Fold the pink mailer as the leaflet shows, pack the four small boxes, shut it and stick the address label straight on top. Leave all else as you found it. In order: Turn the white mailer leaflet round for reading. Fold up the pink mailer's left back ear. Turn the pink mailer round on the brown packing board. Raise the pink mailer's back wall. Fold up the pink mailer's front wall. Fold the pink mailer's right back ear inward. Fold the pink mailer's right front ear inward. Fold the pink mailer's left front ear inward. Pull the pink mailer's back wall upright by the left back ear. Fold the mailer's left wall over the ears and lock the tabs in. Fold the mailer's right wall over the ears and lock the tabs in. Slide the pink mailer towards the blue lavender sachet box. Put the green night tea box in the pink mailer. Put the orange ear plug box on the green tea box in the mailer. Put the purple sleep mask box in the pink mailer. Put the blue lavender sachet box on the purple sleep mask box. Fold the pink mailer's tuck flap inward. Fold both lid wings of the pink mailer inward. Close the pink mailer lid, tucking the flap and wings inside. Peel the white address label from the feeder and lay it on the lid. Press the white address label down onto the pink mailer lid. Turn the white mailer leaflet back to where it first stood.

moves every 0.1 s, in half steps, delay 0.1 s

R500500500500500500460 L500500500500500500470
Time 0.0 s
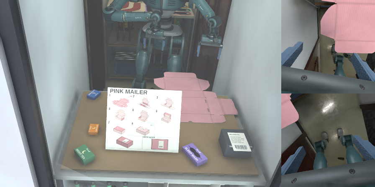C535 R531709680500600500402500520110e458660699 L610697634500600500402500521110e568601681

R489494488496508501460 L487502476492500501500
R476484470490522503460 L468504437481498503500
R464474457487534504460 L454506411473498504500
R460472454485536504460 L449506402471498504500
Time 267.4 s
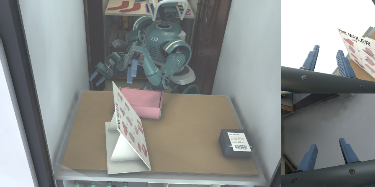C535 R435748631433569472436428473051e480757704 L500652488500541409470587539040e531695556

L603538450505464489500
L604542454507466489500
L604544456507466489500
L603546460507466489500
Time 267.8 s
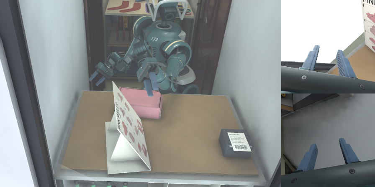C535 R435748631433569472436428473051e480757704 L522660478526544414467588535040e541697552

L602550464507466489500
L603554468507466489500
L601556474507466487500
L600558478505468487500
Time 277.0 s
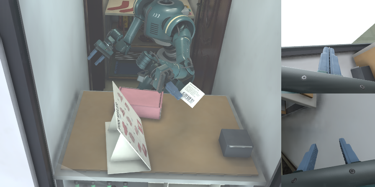C535 R435710631433569472436428473051e480720704 L540654467557530423495594533000e558675552

L388490535510538509500
L391490540510538509500
L394492545510538509500
L394494552508538510500
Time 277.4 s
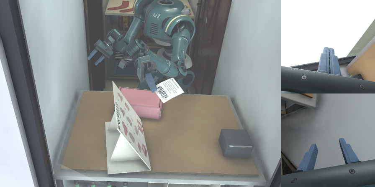C535 R435710631433569472436428473051e480720704 L517652474533539414499591541000e550676553

L397496556508538510500
L398496559508538510500
L402496562508538508500
L402496568506538508500
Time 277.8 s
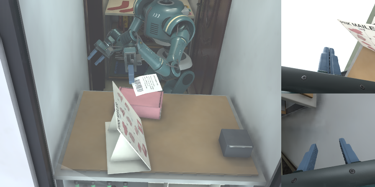C535 R435710631433569472436428473051e480720704 L495651485505546411505589546000e542678555

L403496572506538510500
L405498575506538510500
L406500577506538510500
L405500581506540510500
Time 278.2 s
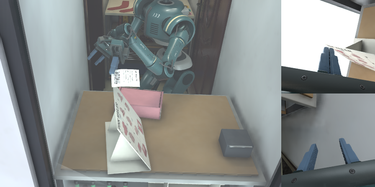C535 R435710631433569472436428473051e480720704 L475650500478549416512587547000e534680558

L407500582506540510500
L410500585504538507500
L412500587504538507500
L413500589504540507500
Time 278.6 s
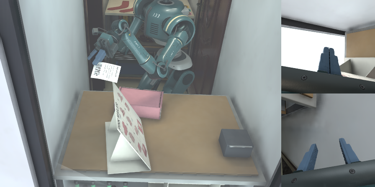C535 R435710631433569472436428473051e480720704 L455651517453550427520586546000e527682563

L415500590504540509500
L415500590502538509500
L421500585502536507500
L451500556501524504500
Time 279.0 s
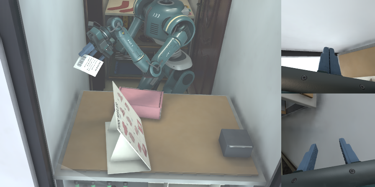C535 R435710631433569472436428473051e480720704 L437651536432548445528587541000e520684568

L482500522501510502500
hold
hold
B500500501
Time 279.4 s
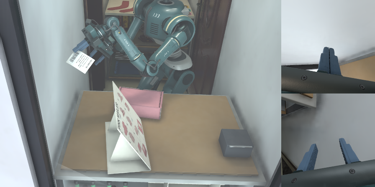C535 R435710631433569472436428473051e480720704 L430651543426547453530587539000e517684571

B499499505
B498498514
B497496526
B495494537
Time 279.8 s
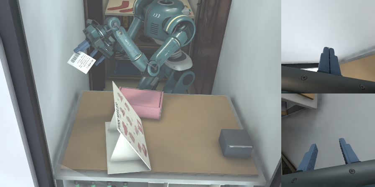C535 R436710630434569471437428472051e480720703 L433651542426547451530587540000e519684570

B494492547
B493491556
B492489563
B491488570
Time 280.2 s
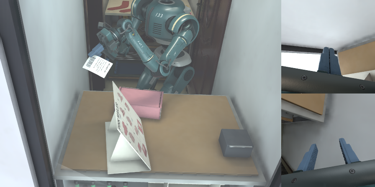C535 R445710619438569463441428464051e479720697 L453651531433547442524587543000e535684571

B491488575
B491487579
B490486582
B490486584
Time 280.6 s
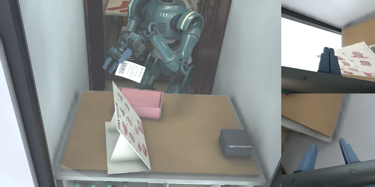C535 R462710604447569451450428452051e479720688 L489651520447547430514587547000e560684577

B490487583
B490487580
B491487577
B491488572
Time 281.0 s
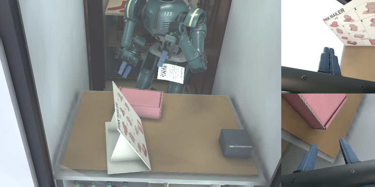C535 R485710593461569440463428442051e481720678 L531651517465547419503587549000e587684589

B492489566
B493490559
B494492550
B495494540
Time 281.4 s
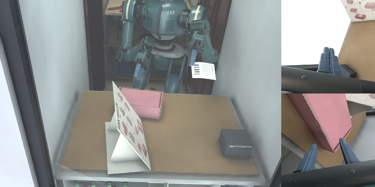C535 R505710587473569433475428435051e484720670 L565651523482547414493587549000e606684604

B496495530
B497497520
B499499509
hold
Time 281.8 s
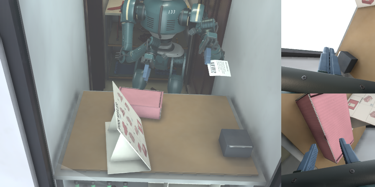C535 R515710586480569431481428433051e487720667 L581651527490547412488587548000e614684612

hold
hold
hold
hold
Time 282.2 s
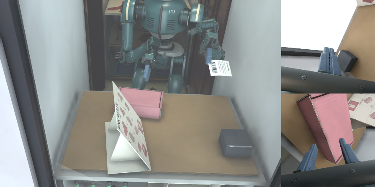C535 R515710586480569431481428433051e487720666 L581651527491547412488587548000e614684612

hold
E494501
E476504
E448509
E415515
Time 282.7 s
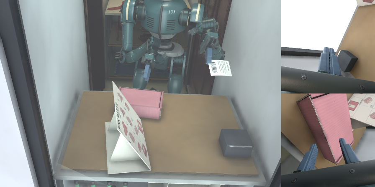C535 R516710586480569431481428433051e487720667 L581651527491547412488587548000e614684612

E385521
E360526
E345528
E339529
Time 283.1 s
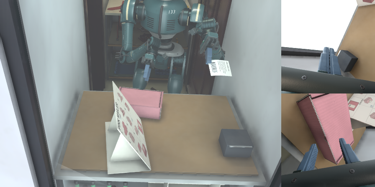C535 R516710586480569431481428433051e487720667 L581651527491547412488587548000e614684612

E344528
E359526
E383521
E415515
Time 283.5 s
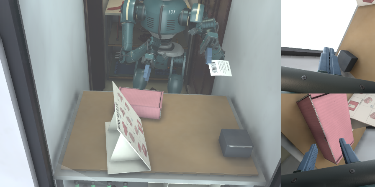C535 R516710586480569431481428433051e487720667 L581651527491547412488587548000e614684612

E450509
hold
hold
hold
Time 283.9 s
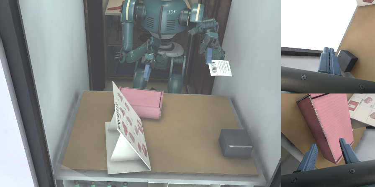C535 R516710586480569431481428433051e487720667 L581651527491547412488587548000e614684612

hold
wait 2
R493492487493490496480 L463520501499514502500
R485482475486480493500 L428538500497526505500
R481480468483476490500 L409550501498534507500
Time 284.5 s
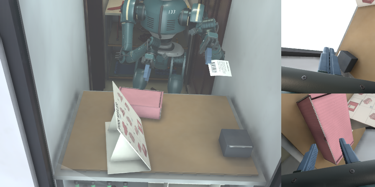C535 R515710585482568429482427434048e486720667 L579652528487547412489587548000e614685613

R484480469483476490500 L412550504496534507500
R484480471483474490500 L413554508494534508500
R482480472481474490500 L414552512492534508500
R482482472481476490500 L418552517492534508500
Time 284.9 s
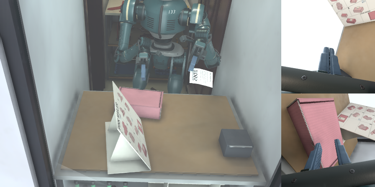C535 R512705579500560420488420441031e477721669 L561662528464543417496588547000e610693616

R484482471483476490500 L421554523490534509500
R484484471483474490500 L423552528488534509500e487546530
R482486472481474492500 L422548535487532507500
R483488473481476492500 L420544542489532505500
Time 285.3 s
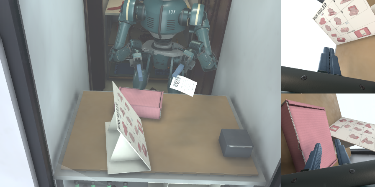C535 R508702573519548415492414450031e468721672 L544674533443534426502591541000e608702621

R483488473483476490500 L421542545489532505500
R483490473483476490500 L424544549491532506500
R481492474483476490500 L427544554493532506500
R483494475483474490500 L432544557496532507500e491524521
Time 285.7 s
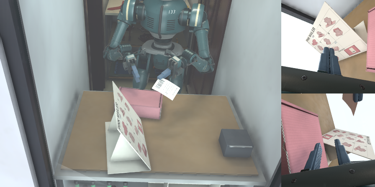C535 R505699567537535414494409460031e459718674 L527683542426526439506594533000e606708626

R483494475483474490500 L435548560496534507500e490524523
R481496476483476490500e467478494 L441554561494532510500
R482494478483478490500e477480491 L451552558492530510500
R488496487488486495500 L473534538496518507500
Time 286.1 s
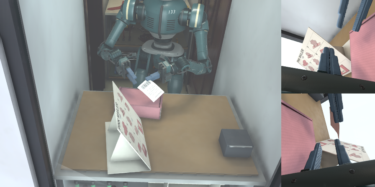C535 R501698562554522419494405470031e451713673 L513693554412520457508596527000e604713631

L489512515
L499500502
hold
hold
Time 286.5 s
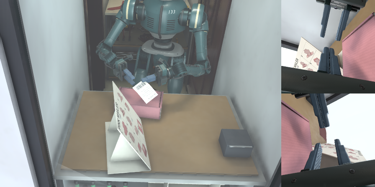C535 R499697560559516421493403475031e449712673 L510697559408516464507597525000e604716633

hold
R516504483500500500494
R531506469
R539508461
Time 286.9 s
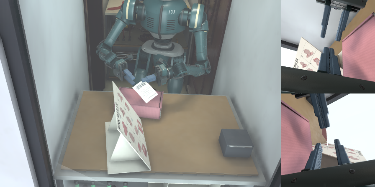C535 R500698559559516421493403475025e450712672 L510697559408516464507597525000e604715633

R536508464500500500476
R523504477
R508500492
hold
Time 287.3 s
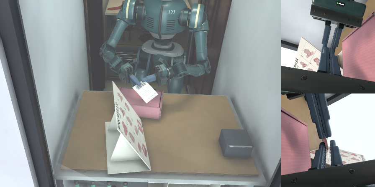C535 R507699552560516421493403475007e456711665 L510697559408516464507597525000e604715633

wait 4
R498502501
hold
hold
L500498500501500502514
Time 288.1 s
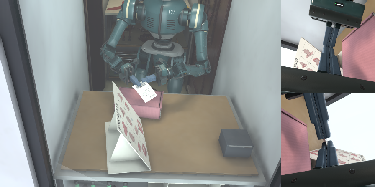C535 R507699552560516421493403475000e456711665 L510697559408516464507597525000e604715633

hold
hold
hold
hold
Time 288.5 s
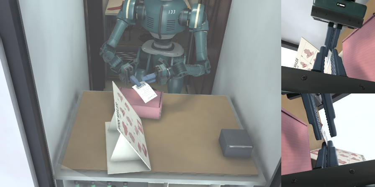C535 R507699552560516421493403475000e456711665 L509697559408516464507597525014e604715633

hold
L516498506
L541494516
L548494517
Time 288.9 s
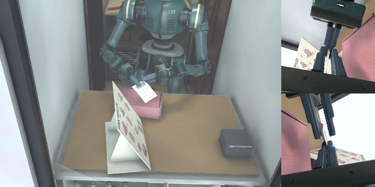C535 R507699552560516421493403475000e456711665 L510697559408516464507597525014e605716634

Re483488498 L527496509
Re472478497 L505498503499502498500
R497502503501504502500e471482501 L500500500503500497486
R499510511501516504500e487504514 L505498495511494493500
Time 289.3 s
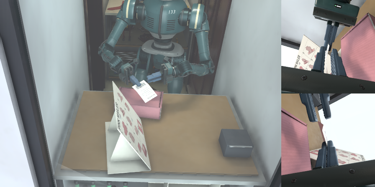C535 R507699552560516421493403475000e453708665 L517696562408516464507597525014e610716636

R501514518502526508500 L507496488520488489500
R498514523501532510500 L499494482525484485500
R493514522501534510500 L493496479528482482500
R491514521501536510500 L488498478528484482500
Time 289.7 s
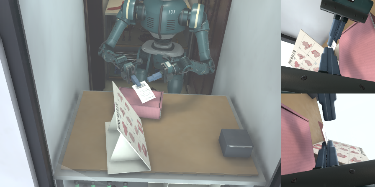C535 R507701555546520413494403475000e455713669 L517695560412527460512592537000e610714632

R491514521501536510500 L490498478528484482500
R491514523501536510500 L491500480527482483500
R492516525501534512500 L491502482527482483500
R492514525501534512500 L489510482529482484500
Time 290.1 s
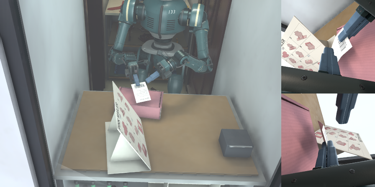C535 R505704560521522405495403476000e470724676 L515695555422546457517581557000e603707625

R492514525501534510500 L491518480529484484500
R492514525501536510500 L491524480527484483500
R491512523501532510500e562510523 L491526482527484483500
R496506516502518506500e530504511 L491526482528482482500
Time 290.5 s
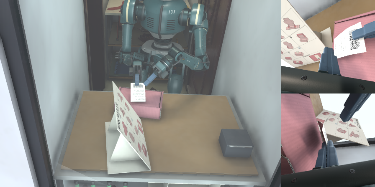C535 R503708565496524403496403476000e487729683 L513698551434563460517565574000e596700619

R497502505501506502500e507500502 L489526482528482482500
L489526482527484483500
L492524486523486486500
L496514493514492492500
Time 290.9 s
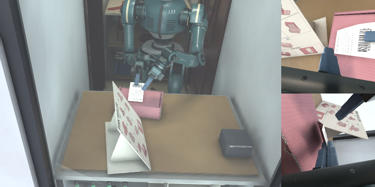C535 R502708567487524404496403476000e491729684 L511704547447578467514547587000e587692615

L499504498505496497500
hold
hold
hold
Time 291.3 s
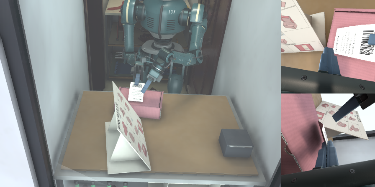C535 R503708567487524404497403476000e491729684 L511705546452582470512541591000e584689614

R505520503500502500500e493502506 L472516503
R507540504500504500500e486504510 L448534505
R505548503e489506513 L446544506
R500538500 L466542503
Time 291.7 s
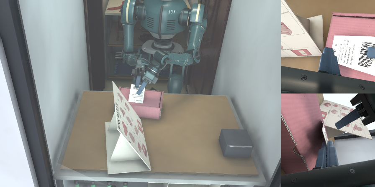C535 R503713568485524404496403476000e489729685 L504710547452582470512541591000e580689615

R502522499 L484540502
L494540502
L499538502
L501534502
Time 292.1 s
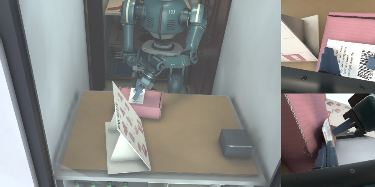C535 R504717568485524404496403476000e489730687 L501718547452582470512541590000e577691617

L501522502
hold
hold
R500494500500500500512
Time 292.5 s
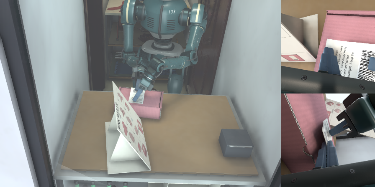C535 R504717567485524404496403476000e489730687 L501720547451581469512542590000e577692618

R500490500
R500490500
R502496506
R504496532
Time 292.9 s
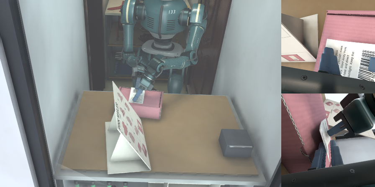C535 R504716567485524404496403476012e489730686 L501720547451581469512542590000e577692618

R507496558500500500508e491512544
R510484570e488512549
R506472564499500498520e480508536 L501514502
R485468539496500485500e472504520 L501500502
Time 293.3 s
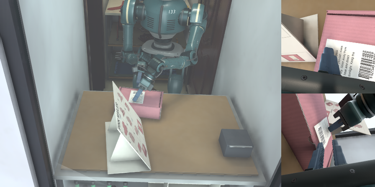C535 R505713579485524404496403476025e487732694 L501720547451581468512542590000e577692618

R463472510492500469500 L502484508
R451474496492498461500 L506480538
R450472497492496461500 L511486565
R450474497492496463500 L510506553
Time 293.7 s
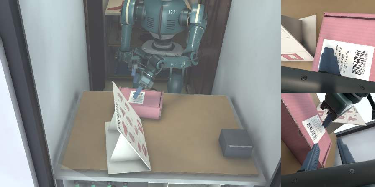C535 R498707582491522403476405481040e481732697 L501717552452582469512541590000e579694618

R449476495494496462500 L503518520
R451478494496494460500 L501524502
R451480494498494461500 L501524502
R453482496502494460500 L501516504
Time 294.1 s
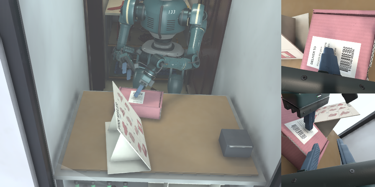C535 R488702581501519402451415483040e473731697 L502720557451582469512541590000e582699621

R453486494504494462500 L501512502
R454488491508494461500 L501498502
R456490491511494462500 L500482508
R461492492513496463500 L504478540
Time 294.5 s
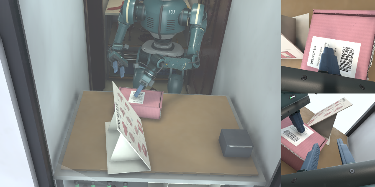C535 R478699580511522403430433477040e464729696 L502720557452582469512541590000e582700621

R463496493518498464500 L509484566
R465498493520498466500 L510506553
R464502491522500467500 L504518522
R468506490522502467500 L499524504
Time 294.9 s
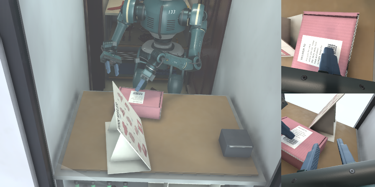C535 R471698578519530407416456468040e457725692 L504718567452582469512541590000e586704623

R473508491525504469500e498488469 L499524502
R473508491525506471500 L501516502
R473510491525506471500 L501508502
R475512490528506472500 L501478502
